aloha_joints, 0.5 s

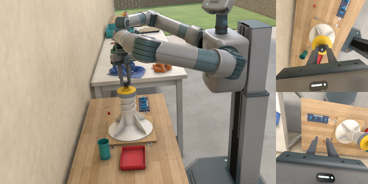R joints 111 45 -96 105 -74 94 -119, 577 -241 322, 1 0 -100, 0 100 0, 36. L joints 111 20 -98 98 109 -87 13, 575 34 305, 0 0 -100, -89 -45 0, 32. Torso joints 637. Base. Camera 495 1434 869, 1 -91 -41, -100 2 -8
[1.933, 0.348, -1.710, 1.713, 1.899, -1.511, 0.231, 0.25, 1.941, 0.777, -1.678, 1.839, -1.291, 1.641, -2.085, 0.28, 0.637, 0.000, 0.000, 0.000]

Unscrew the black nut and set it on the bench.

[2.046, 0.324, -1.866, 1.711, 1.998, -1.393, 1.469, 0.18, 2.003, 0.802, -1.644, 1.866, -1.219, 1.708, -2.065, 0.28, 0.638, 0.000, 0.000, 0.000]
